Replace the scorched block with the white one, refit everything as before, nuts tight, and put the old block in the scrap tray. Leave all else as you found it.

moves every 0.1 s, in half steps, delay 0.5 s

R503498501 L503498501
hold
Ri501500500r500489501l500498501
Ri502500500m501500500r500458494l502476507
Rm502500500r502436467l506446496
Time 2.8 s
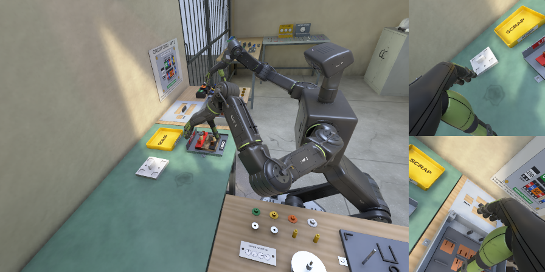C535 R509604527500600500405500531096t515488623i521606624m504606625r487607622l472604602e585601554 L489612409500600500595500469096t515512623i521394624m504394625r487393622l472396602e537604342

Rm502500500r503447447l507438468
Ri501500500r502475452l504460454
hold
Rl501500485
Rr500500498l501500497
R503492501l501500498 L503492501
R503480501r500500499e500482500 L503480501e500482500
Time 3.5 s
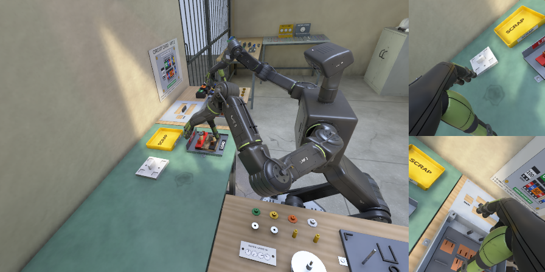C535 R509604527500600500405500531096t515488623i523606624m506606625r489544593l477552599e585601554 L489612409500600500595500469096t515512623i521394624m504394625r487393622l472396602e537604342

R503464501l500500498e500466500 L503464501e500466500
R503452501l500500498e499456498 L502450499e499456503
R503452501e498458497 L502450499e498458504
R502456499e498460497 L503454501e498460504
R502462499e499464498 L503462501e498464501
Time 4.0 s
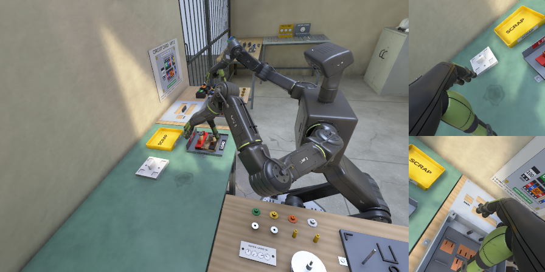C535 R509604527500600500405500531096t515488623i524605624m506606625r490540567l479539563e585601554 L489611409500600500595500469096t515512623i521394624m504394625r487393622l472396602e537604342

R503462501e500466500 L503464501e498466501
R503462501e500464500 L503462501e500464500
R503470501e501470502 L503468501e501466497
R504484500e500482504 L503482501e502478496
hold
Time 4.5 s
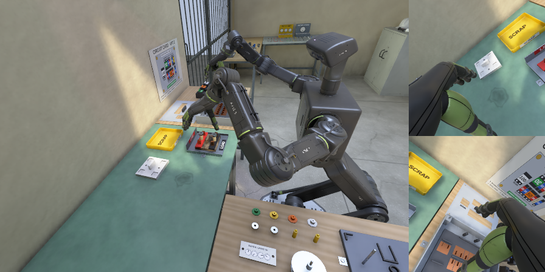C535 R509592527500600500405500531096t515488623i524605624m506606625r490540566l478539560e584590553 L489600409500600500595500469096t515512623i521394624m504394625r487393622l472396602e537593343

hold
hold
hold
R503496501t500504501i500494501m500495500 L516496483
Rt500512501i500485501m500488500 L532496464
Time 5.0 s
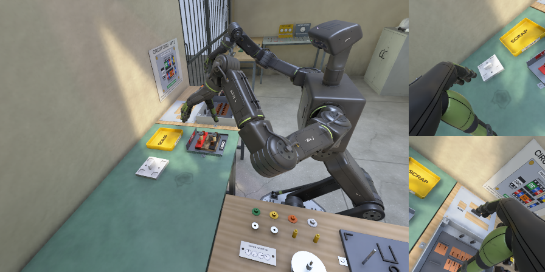C535 R509584527500600500405500531096t515488623i524605624m506606625r490540566l478539560e585582554 L489592409500600500595500469096t515512623i521394624m504394625r487393622l472396602e537584342

Rt500511501i500486501m500488500 L548496445
Rt500513500i500489500m500488500 L560498430
Rt500512500i500489500m500488500 L565498422
Rt500513500i500489500m500488500 L565498422
Rt500514500i500489500m500488500 L564496425
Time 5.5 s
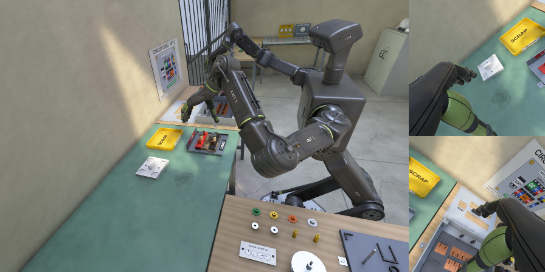C535 R509585528500600500405500531096t515488623i524604625m506605625r490540566l478539560e585582554 L490592408500600500595500469096t515512623i521394624m504394625r487393622l472396602e538584341

Rt500512500i500490500m500488500 L562496429
Rt500509500i500495500m500495500 L551496442
Rt500502500i500496500m500495500 L536498459
Rt500502500m500497500 L518498480
Rt501510498i500492498m500493498r500500499l501500498 L507498496
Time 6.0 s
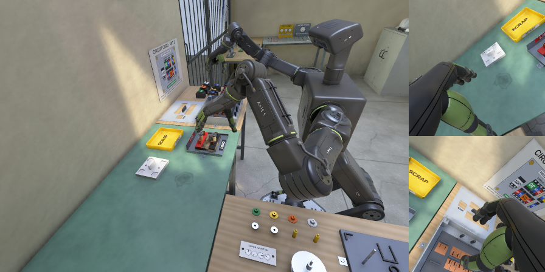C535 R509584527500600500405500531061t515508624i524583626m506586625r490540566l478539560e585582554 L505592389499600500595501469096t515512623i521394624m504394625r487393622l472396602e553589326

Rt500502500i500499500m500498500r501500500l501500499
Ri500501500
Rr500500501
hold
R506496501 L504494502
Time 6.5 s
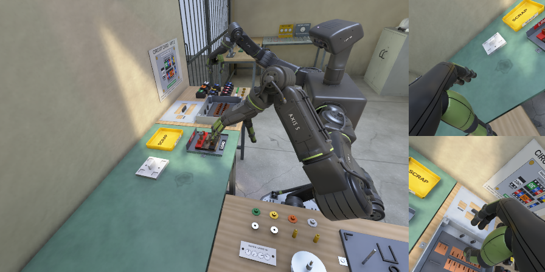C535 R509584527500600500405500531040t515519624i524573626m506574625r490540566l478539560e585582554 L517592375500600500595501469096t515512623i521394624m504394625r487393622l472396602e567593317

R507494503 L506494501
hold
hold
hold
B500499503
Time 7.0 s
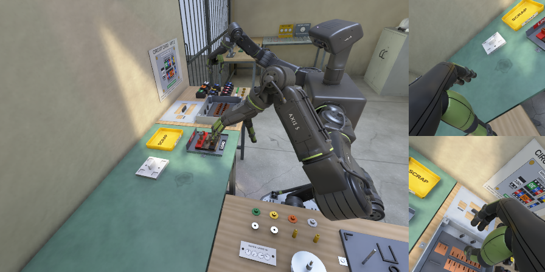C535 R509585527500600500405500531036t515521624i524573625m506572625r490540566l479539559e585582554 L517592375500600500595500469096t515512623i521394624m504394625r487393622l472396602e567593317

B501498512
L504496502 B502496525
B503494538
B504493548
B504491557
B505490564
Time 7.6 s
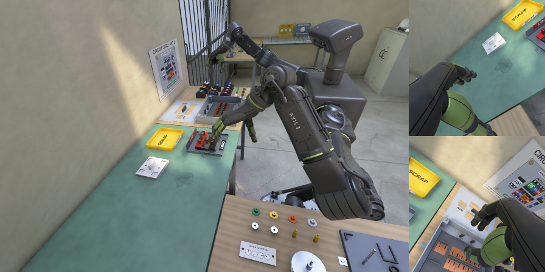C535 R509584527500600500405500531036t515521624i524573625m506572625r490540566l479539559e585582554 L517592375500600500595500469096t515512623i521394624m504394625r487393622l472396602e567593317

B506489570
R504498502 B506489574
B506489575
B506489574
B506489571
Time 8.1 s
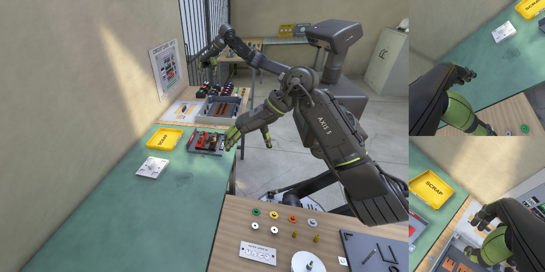C535 R496584512500600500401500516036t515521624i524573625m506572625r490540566l479539559e567582550 L528591363500600500599500484096t515512623i521394624m504394625r487393622l472396602e585593313

B505489567
B504490560
B504492551
B503494540
B502496530
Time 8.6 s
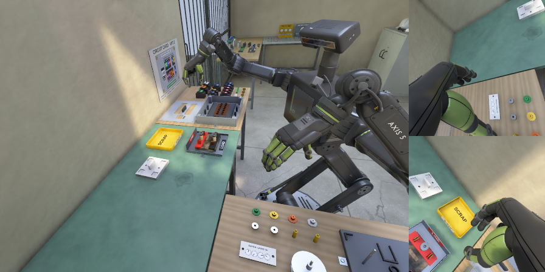C535 R479584480500600500401500487036t515521624i524573625m506572625r490540566l479539559e536582536 L551591345500600500599500512096t515512623i521394624m504394625r487393622l472396602e620593314

B501497518
hold
hold
hold
hold
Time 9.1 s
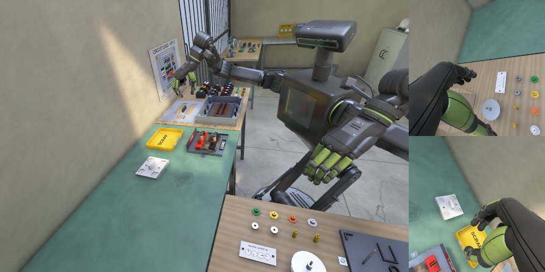C535 R473584453500600500406500466036t515521624i524573625m506572625r490540566l479539559e516582519 L572591337500600500594500533096t515512623i521394624m504394625r487393622l472396602e646593321

hold
hold
R502500499497498499500
R505502492493496497500
R506504487490496495500e500500504
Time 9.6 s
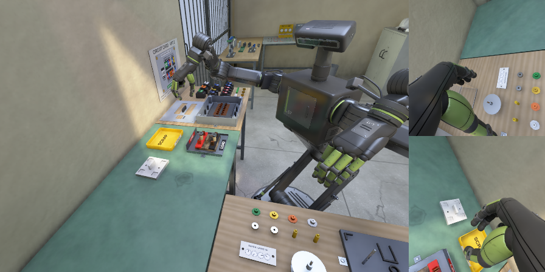C535 R472584449500600500407500463036t515521624i524573625m506572625r490540566l479539559e514582517 L575591336500600500593500536096t515512623i521394624m504394625r487393622l472396602e650593322

R509506480486494492500e501496506
R510506475481492488500e501500506
R514506470477490486500e501508509
R518504465473490484500e501504509
R521502461469492479500e502506511
R521498459464492475500e502512515
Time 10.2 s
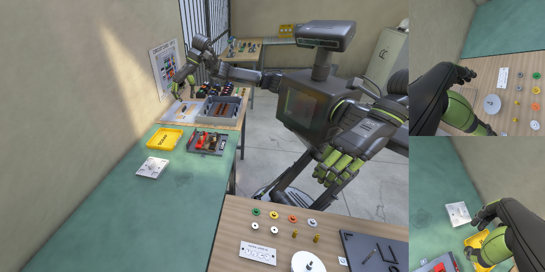C535 R473585446503600494408501461036t515521624i524573625m506572625r490540566l479539559e514582517 L575591336500600500593500536096t515512623i521394624m504394625r487393622l472396602e650593322

R525492456459494471500e502510515
R526482458454496467500e502506515
R521472461450498465500e504510518
R516462464447502460500e504512521
R508452471446506454500e503512517
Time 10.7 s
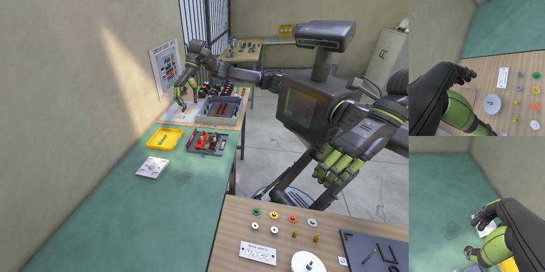C535 R478587434521593471412505453036t515521624i524573625m506572625r490540566l479539559e514583520 L575592336500600500593500536096t515512623i521394624m504394625r487393622l472396602e650593322

R499440479442510449500e505510520
R488434491441516442500e507510524
R479424504440518436500e507508526
R477422512440518426500e509506525
R477422519445518414500e512496528
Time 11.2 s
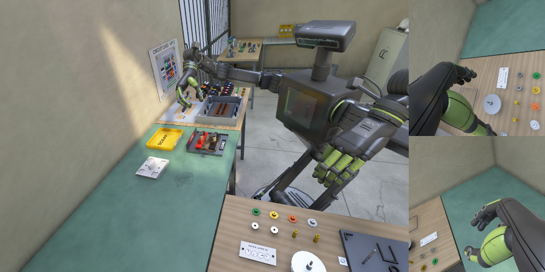C535 R485578421548559435416512448036t515521624i524573625m506572625r490540566l479539559e515585524 L575591336500600500593500536096t515512623i521394624m504394625r487393622l472396602e650593322

R477432528448514405500e513496529
R481438533450508397500e516490530
R475460536451504387500e516490530
R466480540451504382500e517492532
R461500543453504381500
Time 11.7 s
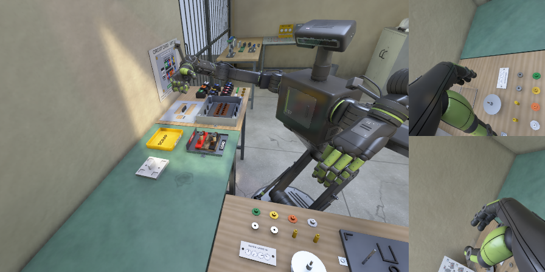C535 R481558419551491415420531449036t515521624i524573625m506572625r490540566l479539559e517587530 L575591336500600500593500536096t515512623i521394624m504394625r487393622l472396602e650593322

R458528547454504380500
R458552550456508379500
R465572550456510379500
R476590548455514382500
R487604548457518385500
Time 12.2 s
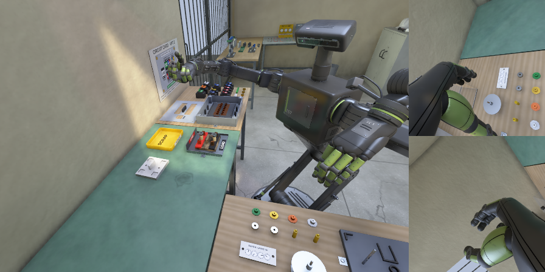C535 R469543430485424437475565428036t515521624i524573625m506572625r490540566l479539559e521585539 L575591336500600500593500536096t515512623i521394624m504394625r487393622l472396602e650593322

R503614547461520388500e523494526
R520618544464524393500e525488525
R536616543468528398500e521496522
R549612541471530403500e519502523
R559606539475530410500e519500519
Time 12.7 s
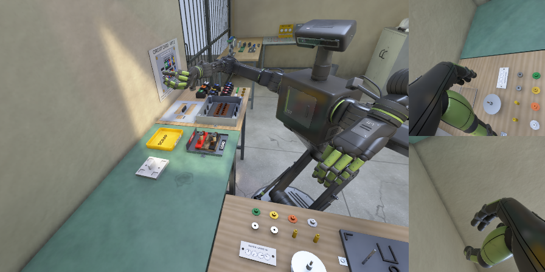C535 R456564444410469470523524406036t515521624i524573625m506572625r490540566l479539559e527583547 L575591336500600500593500536096t515512623i521394624m504394625r487393622l472396602e650592322

R566596535479532417500e518500517
R571584531485532422500e514504515
R574574529489530429500e513504513
R572564526492528437500e514502515
R568550522495526447500e512498512
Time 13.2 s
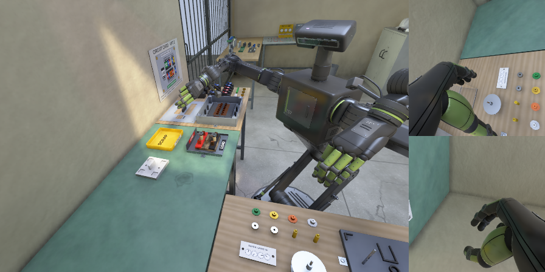C535 R463597456413548489502481402036t515521624i524573625m506572625r490540566l479539559e533583554 L575591336500600500593500536096t515512623i521394624m504394625r487393622l472396602e650593322

R561540519497522453500e509498506
R553532517497520462500
R544524515500516469500
R534516510500510477500
R520510506501506486500
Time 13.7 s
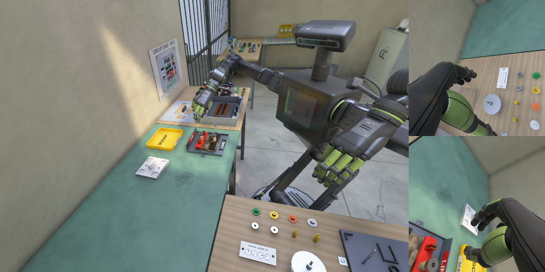C535 R486624465468595498455483412036t515521624i524573625m506572625r490540566l479539559e538584559 L575591336500600500593500536096t515512623i521394624m504394625r487393622l472396602e650593322

R510504505500504493500
hold
hold
R500498500
hold
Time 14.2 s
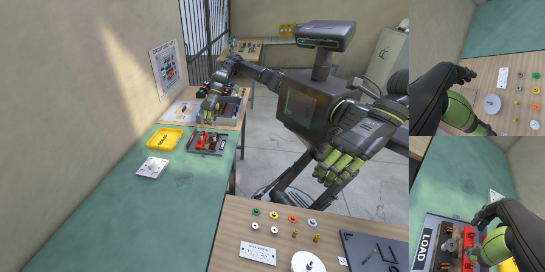C535 R500631469498600500439498420036t515521624i524573625m506572625r490540566l479539559e540585561 L575591336500600500593500536096t515512623i521394624m504394625r487393622l472396602e649593322

R500500500
R499500498
R499500498
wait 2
R503504501500534500500
R506510501501570497500e483478480
R504514500499584498500e471468464
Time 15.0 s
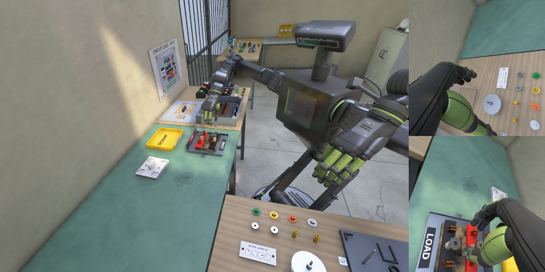C535 R501632469500600500438500421036t515521624i524573625m506572625r490540566l479539559e540585561 L575591336500600500593500536096t515512623i521394624m504394625r487393622l472396602e649593322

R503516498500586500500e459464448
R503520498500586500500e450464430
R503522498500588500500e446464420
R503522501499588498500e450472411
R503522501499588498500e454480411
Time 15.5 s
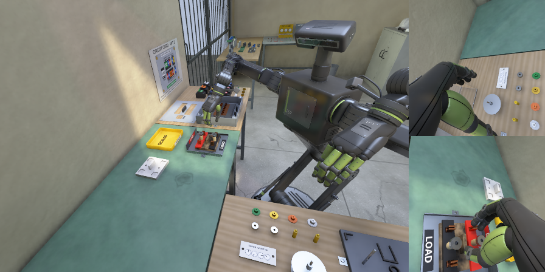C535 R501633469501600500420501440036t515521624i524573625m506572625r490540566l479539559e538583559 L575591336500600500593500536096t515512623i521394624m504394625r487393622l472396602e649593322

R503522501499588498500e460490412
R503522501499586498500e466500418
R503522501501586497500e472508428
R501522502501586497500e481496432
R502520503500588500500e488494442
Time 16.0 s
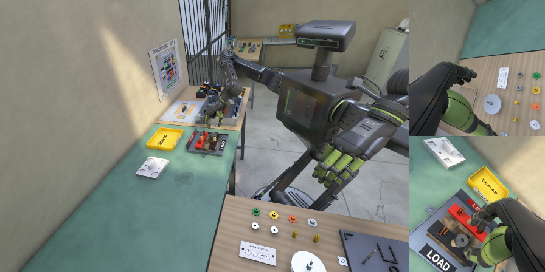C535 R501639469500600500402500518036t515521624i524573625m506572625r490540566l479539559e525574540 L575591336500600500593500536096t515512623i521394624m504394625r487393622l472396602e649593322

R502516503500582500500e495488449
R502512503500552500500e499488468
R501502502498520501500
hold
hold
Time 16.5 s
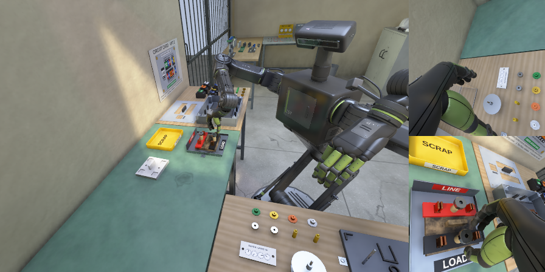C535 R502645469501600500446501584036t515521624i524573625m506572625r490540566l479539559e517573519 L575592336500600500593500536096t515512623i521394624m504394625r487393622l472396602e649593322

hold
hold
hold
R500498504
hold
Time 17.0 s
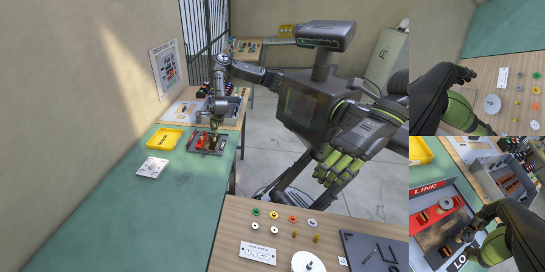C535 R502648469500600499485501599036t515521624i524573625m506572625r490540566l479539559e516571512 L575591336500600500593500536096t515512623i521394624m504394625r487393622l472396602e650593322

hold
hold
R498506504
R493514504
R493520504
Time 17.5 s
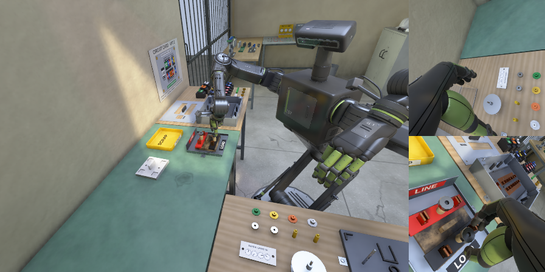C535 R502648469500600499485501599036t515521624i524573625m506572625r490540566l479539559e516571512 L575592336500600500593500536096t515512623i521394624m504394625r487393622l472396602e650593322

R498520504
hold
R502502503500500500500
hold
hold
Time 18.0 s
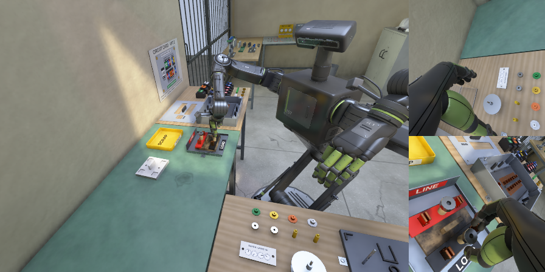C535 R501650469500600499485501599036t515521624i524573625m506572625r490540566l479539559e516572512 L575591336500600500593500536096t515512623i521394624m504394625r487393622l472396602e650593322

R501498502500498500500t500506500i500495500m500495500
hold
R501498502500496500500i500495500m500495500
R501498502500496500500t500504500i500495500m500495500
R501498502500494500500t500499500i500495500m500495500
R501498502500490500500t500501500i500499500m500499500
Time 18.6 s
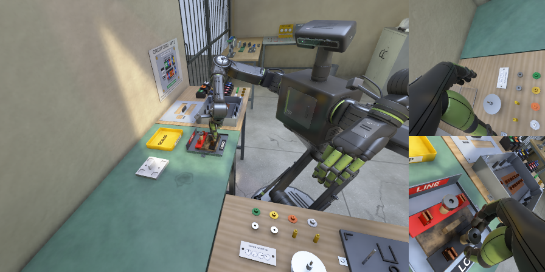C535 R501652470500600500484500599036t515521624i524573625m506572625r490540566l479539559e515574512 L575591336500600500593500536096t515512623i521394624m504394625r487393622l472396602e650593322

R501498502498480501500t500511497i499495498m500495497r500501498l500500499
R501498502498464501500t502523493i499491497m500491496r500500497l500500498
R501498502500438500500t502529489i498486495m500487494l500500497
R503498501501412502500t502527490r500500497e514482541
R504496502499400503500i498486496m500487495r500500497l501501497
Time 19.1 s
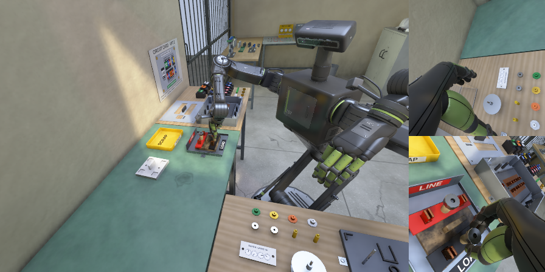C535 R501652470500600500480500598026t515526625i524566626m506566626r490540566l479539559e515574512 L575591336500600500593500536096t515512623i521394624m504394625r487393622l472396602e650593322

R504496502498398501500r500500497e522512585
R502496503498398501500r500500497l501501498e527540605
R502494503499398503500t500525491r500500497l500500498e539548617
R502494503499398503500e553556616
R502494503501400502500i497485495r500501497l500500498
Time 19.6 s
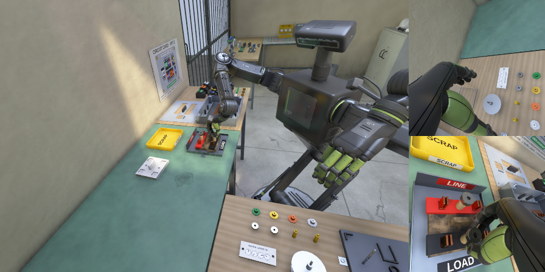C535 R501652469500600500430500572021t517530624i524566625m506565625r490540563l479539556e517572518 L575592336500600500593500536096t515512623i521394624m504394625r487393622l472396602e650593322

R502494503501408502500
R502494503498414501500
R503496505500422500500m500486494r499501499l500501499
R503496505500428500500
R502496503499434498500
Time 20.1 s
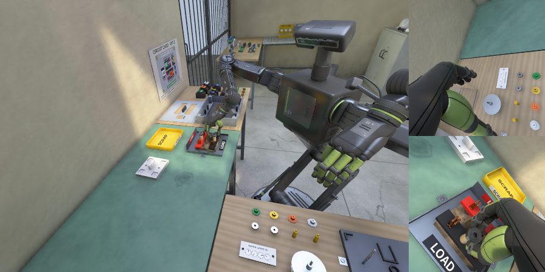C535 R501653470501600500401501483021t517530624i524566625m506566625r490540559l479540553e526581545 L575591336500600500593500536096t515512623i521394624m504394625r487393622l472396602e650593322

R501496506499436498500r500502499l500501499
R501496506500434500500e496516498
R500496504500434500500e489524493
R501496506501428497500e480528487
R501496506501418497500
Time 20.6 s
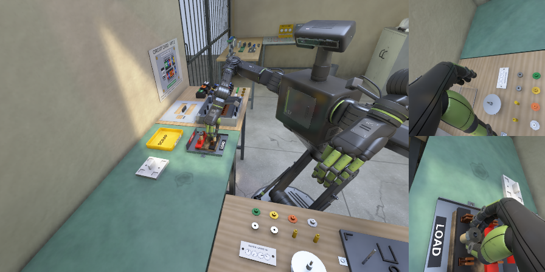C535 R501653470500600501441501419021t516531624i524567625m506566625r490541557l478541551e538587560 L575591336500600500593500536096t515512623i521394624m504394625r487393622l472396602e650593322

R501498506501408497500t500523491i498483494m500484493
R501498506501402497500
R501498506501398497500
R501498506503398498500
R501498506503398498500
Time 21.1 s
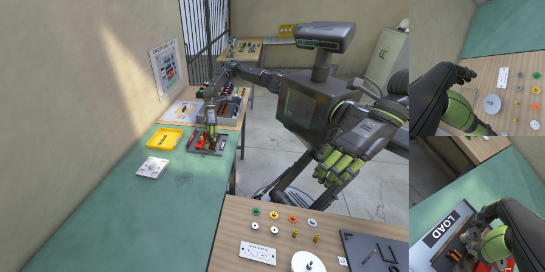C535 R501652470499600501503501400021t516531624i524568626m506567626r490543556l478542551e536592559 L575591336500600500593500536096t515512623i521394624m504394625r487393622l472396602e649593322

R503498505503396498500e455496415
R503498505503396498500t505523492i497486496m499483493e464488419
R501498506503398498500e472488424
R503498505502398499500t506525491
R502498503502396499500e484478437
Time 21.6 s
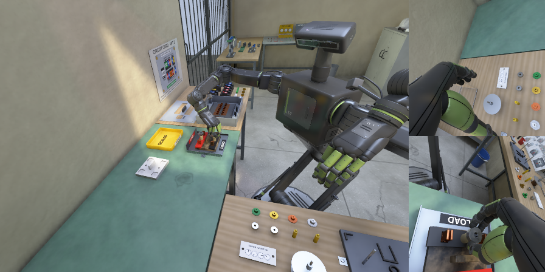C535 R500652470498600500583501444021t513531623i525566625m507567626r490543556l478542551e523595543 L575592335500600500593500536096t515512623i521394624m504394625r487393622l472396602e649593322

R502498503504396500500e490460442
R502498503503398501500t504527490m500487494e496454451
R500498504503410501500
R500498504503448501500
hold
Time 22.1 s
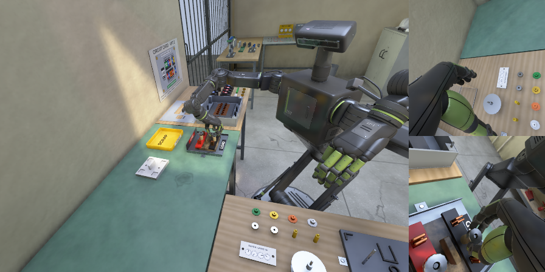C535 R500652469499600498593501537021t514529624i524564625m506565625r490543556l478542551e514593523 L575592335500600500593500536096t515512623i521394624m504394625r487393622l472396602e650593322

hold
hold
R501498502500500500500
hold
hold
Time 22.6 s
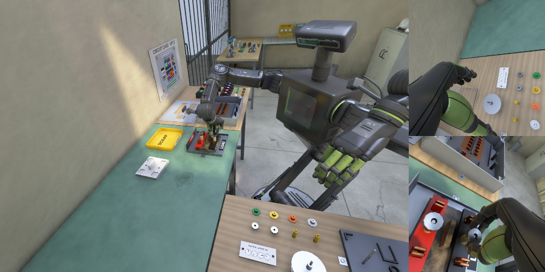C535 R500652469499600499546501589021t516529624i524564625m506565625r490543556l478542551e513585514 L575592336500600500593500536096t515512623i521394624m504394625r487393622l472396602e649593322

hold
R501498502500500500500
hold
hold
hold
R500498504502508499500t501523492i498489497m500489496
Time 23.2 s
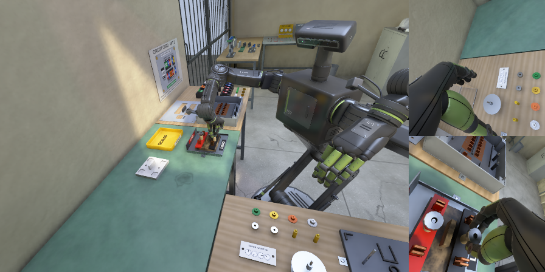C535 R500652469500600499545502589021t516529624i524565625m506565625r490543556l478542551e513585514 L575591336500600500593500536096t515512623i521394624m504394625r487393622l472396602e649593322

R499498506502520499500t500510498i499495499m500495499
R500500507502554499500t500499500i500501500m500501500
R501500509502588499500t501497500i500503500m500502500e503508520
R501500506500602500500t502496500i500505500m500504499e506506532
R501498506500606500500t502495500i500507500m500506500r500499504l500499503
R502498503499606498500t500496500i500504500m500506500
R502498503497604499500m500503500r500498507l501498506e520506567
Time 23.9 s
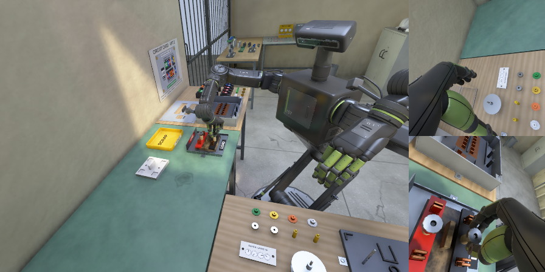C535 R500652469500600500556501583022t515528624i524565625m506566626r490543556l478542551e512586514 L575592335500600500593500536096t515512623i521394624m504394625r487393622l472396602e650593322

R502496503498604501500r500500504l500499503
R502496503500606500500m500499500r500501503e536500581
R502498503499604498500r500500502l500500502
R502496503498604501500e551498583
R504498502498604501500
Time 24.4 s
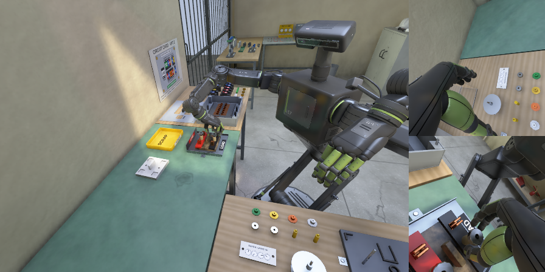C535 R500652470500600500600500501035t516522624i524572625m506573625r490542559l478541553e514589524 L575591336500600500593500536096t515512623i521394624m504394625r487393622l472396602e649593322

R504496502498602501500r500499501l501500502
R503496501498592501500r500499501e552492557
R504496500498582501500r500499501
R503498501497576499500m501499500r500500501l500499501
R503498501499572498500r500500501
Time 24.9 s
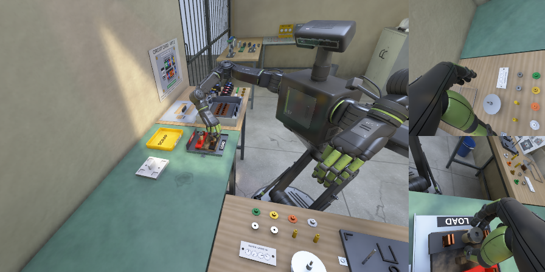C535 R501652470500600501563501422036t516521624i524572625m506572625r490541564l478540557e525589546 L575592336500600500593500536096t515512623i521394624m504394625r487393622l472396602e650593322

R503498498499568498500e513506513
R502498499500568500500e504518507
R500498500500572500500e496524500
R500498500500576500500m499500500
R499498498498580501500
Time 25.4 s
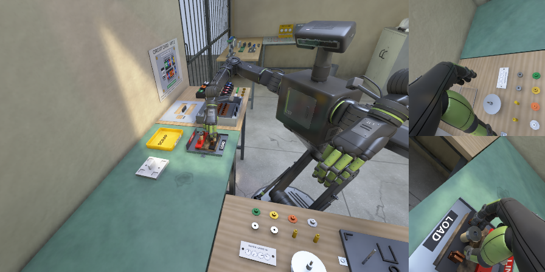C535 R501652470500600500476500403036t516521624i524572625m506572625r490540565l479539559e537588559 L575591336500600500593500536096t515512623i521394624m504394625r487393622l472396602e649593322

R499498498498588501500
R499498498499594498500
R498498497499600498500
R498500497499604498500e433482396
R499502498501606497500
